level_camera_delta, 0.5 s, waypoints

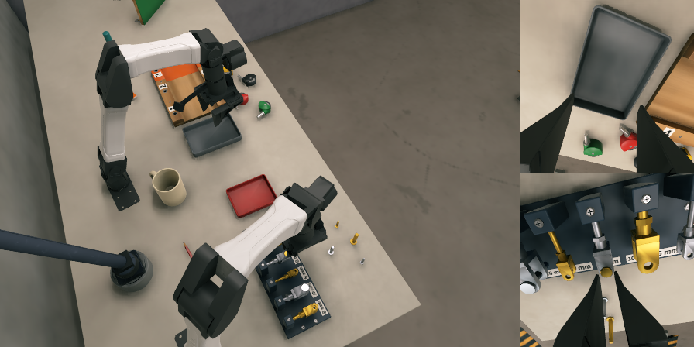R 33 877 310, 9 100 4, -42 0 91, 18. L -192 848 739, 2 100 1, -55 0 83, 75. Camera 1779, -4 85 53, 100 4 0

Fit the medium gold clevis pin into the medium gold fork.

R499505499500500500498 L500500500
